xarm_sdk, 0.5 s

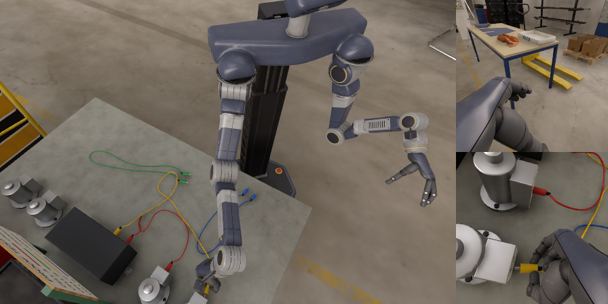R 608 -434 856, 51 -5 -86, -75 -52 -42, 0, tips 11 35 106, 19 56 107, 6 45 63, -10 43 56, -22 42 51. L 511 277 1037, 37 -52 -77, -89 -43 -14, 96, tips 15 12 123, 21 -106 124, 4 -106 125, -13 -107 122, -28 -104 102. Base. Camera 741 -411 1838, -55 15 -82, 25 97 1
right.set_servo_cartesian([608.0, -433.7, 855.5, -154.1, -17.7, -63.5])
right.set_gripper_position(4)
right.move_thumb(11.3, 35.2, 105.6)
right.move_index(18.7, 56.0, 107.4)
right.move_middle(6.5, 45.2, 62.7)
right.move_ring(-10.0, 43.0, 55.7)
right.move_little(-21.7, 42.1, 50.9)
left.set_servo_cartesian([510.9, 276.7, 1037.0, -169.7, -38.2, -70.9])
left.set_gripper_position(850)
left.move_thumb(15.0, 12.0, 123.1)
left.move_index(21.1, -105.6, 124.2)
left.move_middle(4.0, -106.2, 125.3)
left.move_ring(-12.6, -106.9, 121.5)
left.move_little(-28.1, -104.4, 102.2)
base.move(0.0, 0.0, 0.0)

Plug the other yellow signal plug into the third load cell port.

right.set_servo_cartesian([601.7, -428.1, 854.7, -154.1, -17.7, -63.9])
right.set_gripper_position(3)
right.move_thumb(16.5, 42.1, 101.7)
right.move_index(20.1, 48.0, 103.6)
right.move_middle(6.5, 45.2, 61.7)
right.move_ring(-10.3, 43.7, 55.4)
right.move_little(-21.8, 42.0, 50.3)
left.set_servo_cartesian([510.8, 276.7, 1037.0, -169.6, -38.3, -71.0])
